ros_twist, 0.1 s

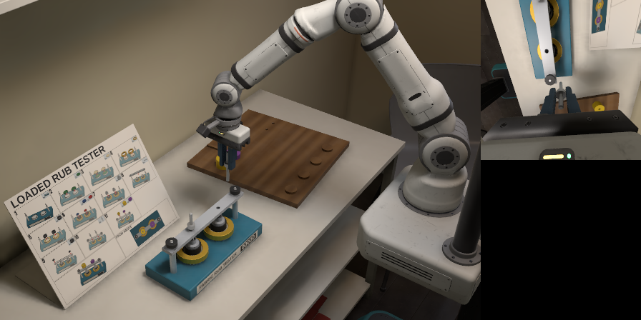R 537 223 213, 1 -1 -100, 100 -1 1, 19. Base. Camera -286 1307 1203, 47 -66 -58, -81 -59 1

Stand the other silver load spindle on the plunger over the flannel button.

twist: {linear: {x: -0.074, y: 0.211, z: 0.033}, angular: {x: 0.00, y: 0.00, z: 0.00}}
gripper: {position: 0.010}
cmd_vel: {linear: {x: 0.000, y: 0.000}, angular: {z: 0.00}}
